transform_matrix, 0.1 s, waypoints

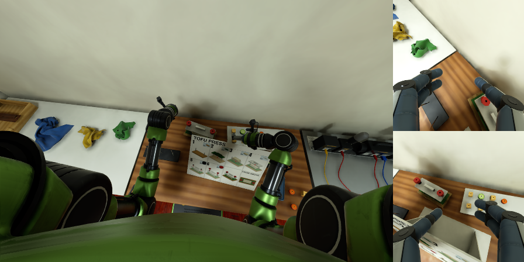R 466 -187 288, 61 20 -77, 31 -95 0, 60, tips 0 -39 145, 12 38 146, -12 38 146. L 554 233 287, 47 44 -77, 69 -72 0, 60, tips 0 39 146, 12 -37 147, -12 -38 146. Base. Camera 97 6 956, 47 5 -88, 10 -99 0
right matrix: 0.728 0.311 0.611 0.466 0.238 -0.950 0.200 -0.187 0.643 -0.001 -0.766 0.288; gripper: 0.060; thumb: 0.000 -0.039 0.145; index: 0.012 0.038 0.146; middle: -0.012 0.038 0.146
left matrix: 0.552 0.692 0.466 0.554 0.532 -0.722 0.441 0.233 0.642 0.004 -0.767 0.287; gripper: 0.060; thumb: 0.000 0.039 0.146; index: 0.012 -0.037 0.147; middle: -0.012 -0.038 0.146
base: 0.000 0.000 0.000

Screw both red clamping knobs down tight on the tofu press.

done
